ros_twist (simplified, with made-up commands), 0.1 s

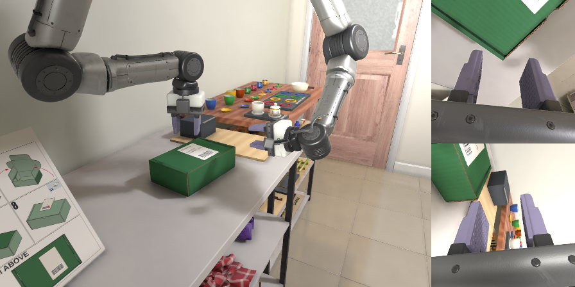R 37 -129 150, 99 3 -12, 12 1 99, 40. L 174 16 184, 3 1 -100, -85 -53 -3, 46. Base. Camera -389 576 457, 59 -72 -37, -78 -63 -1

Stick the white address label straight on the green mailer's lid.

right_twist: {linear: {x: 0.000, y: 0.000, z: 0.000}, angular: {x: 0.00, y: 0.00, z: 0.00}}
right_gripper: {position: 0.040}
left_twist: {linear: {x: -0.009, y: 0.067, z: 0.043}, angular: {x: 0.00, y: 0.00, z: 0.00}}
left_gripper: {position: 0.060}
cmd_vel: {linear: {x: 0.000, y: 0.000}, angular: {z: 0.00}}
